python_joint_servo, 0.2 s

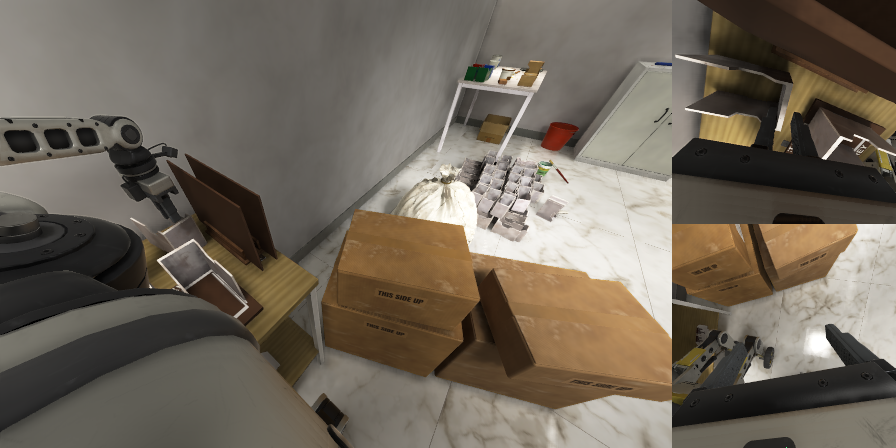R joints 114 114 -85 140 -78 92 -172, 267 -363 289, 37 14 -92, 36 -93 0, 110. L joints 68 114 -88 87 101 -72 -19, 187 652 146, 1 0 -100, 18 -98 0, 21. Torso joints 363. Base. Head 38 43. Camera 105 51 521, 58 45 -68, 62 -79 0
right.servo_j([1.986, 1.991, -1.476, 2.451, -1.355, 1.601, -3.009])
right.gripper.move(0.110)
left.servo_j([1.180, 1.997, -1.528, 1.518, 1.756, -1.264, -0.327])
left.gripper.move(0.021)
torso.move(0.363)
base.move(0.000, 0.000, 0.000)
head.move(0.664, 0.751)

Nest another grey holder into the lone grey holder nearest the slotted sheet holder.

left.servo_j([1.169, 1.968, -1.585, 1.505, 1.755, -1.203, -0.322])
